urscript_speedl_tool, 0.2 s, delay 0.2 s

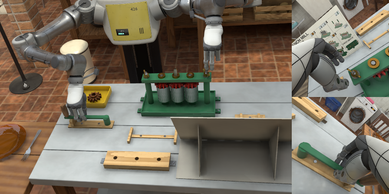R -405 951 1081, 0 100 0, -15 0 -99, 13, tips 16 35 133, 26 64 135, 6 65 134, -11 44 69. L 147 776 1123, 0 100 0, 16 0 99, 46, tips 14 -20 134, 26 -82 136, 7 -82 135, -11 -43 72. Camera 1006, -9 63 77, 99 14 0

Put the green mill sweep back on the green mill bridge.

speedl(in_tool([-0.001, 0.001, -0.038, 0.00, 0.00, 0.00]), a=5) # right
rq_move(255) # right
set_thumb([0.000, 0.000, 0.000]) # right
set_index([0.000, 0.000, 0.000]) # right
set_middle([0.000, 0.000, 0.000]) # right
set_ring([0.000, 0.000, -0.005]) # right
speedl(in_tool([0.000, 0.000, 0.000, 0.00, 0.00, 0.00]), a=5) # left
rq_move(143) # left
set_thumb([0.000, 0.000, 0.000]) # left
set_index([0.000, 0.000, 0.000]) # left
set_middle([0.000, 0.000, 0.000]) # left
set_ring([0.000, 0.000, 0.000]) # left
